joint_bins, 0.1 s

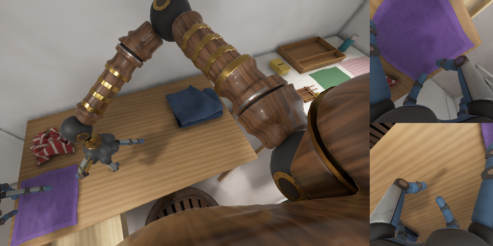R joints -7 98 -119 107 90 -60 100, 424 201 897, 0 -1 -100, 98 21 0, 42, tips 0 -30 179, 146 0 157, 0 31 178, -144 0 159. L joints 107 82 -111 116 73 -75 17, 387 628 862, 0 0 -100, -100 -7 0, 41, tips 0 30 179, 146 0 157, 0 -30 179, -146 0 157. Torso joints 367. Base. Head -21 59. Camera 98 -19 1595, 48 -18 -86, -35 -94 0

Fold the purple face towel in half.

120 125 129 120 129 127 131 55 128 128 128 128 128 128 128 128 128 128 128 128 128 128 127 124 129 130 128 54 128 128 128 128 128 128 128 128 128 128 128 128 129 128 128 128 128 128
